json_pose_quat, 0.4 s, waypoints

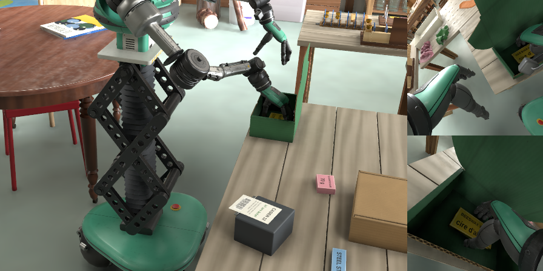R 491 8 818, 0 -1 -100, 100 -5 0, 71, tips 15 3 125, 21 91 125, 4 87 125, -12 87 122, -28 88 109. L 428 224 974, -21 1 -98, -98 0 21, 96, tips 15 12 123, 21 -102 125, 4 -106 126, -13 -107 122, -28 -104 103. Base. Camera 608 -1784 1710, -18 86 -48, 97 23 3
{"right": {"position": [0.491, 0.008, 0.818], "rotation": [0.002, 0.724, 0.690, -0.006], "gripper": 0.071, "thumb": [0.015, 0.003, 0.125], "index": [0.021, 0.091, 0.125], "middle": [0.004, 0.087, 0.125], "ring": [-0.012, 0.087, 0.122], "little": [-0.028, 0.088, 0.109]}, "left": {"position": [0.428, 0.224, 0.974], "rotation": [0.071, 0.703, -0.703, -0.079], "gripper": 0.096, "thumb": [0.015, 0.012, 0.123], "index": [0.021, -0.102, 0.125], "middle": [0.004, -0.106, 0.126], "ring": [-0.013, -0.107, 0.122], "little": [-0.028, -0.104, 0.103]}, "base": [0.000, 0.000, 0.000]}

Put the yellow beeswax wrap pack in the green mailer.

{"right": {"position": [0.492, 0.008, 0.844], "gripper": 0.069, "thumb": [0.015, 0.005, 0.125], "index": [0.021, 0.088, 0.126], "middle": [0.004, 0.090, 0.125], "ring": [-0.012, 0.088, 0.122], "little": [-0.028, 0.090, 0.109]}, "left": {"thumb": [0.016, 0.012, 0.123], "index": [0.021, -0.106, 0.124], "ring": [-0.012, -0.107, 0.122], "little": [-0.028, -0.105, 0.102]}}
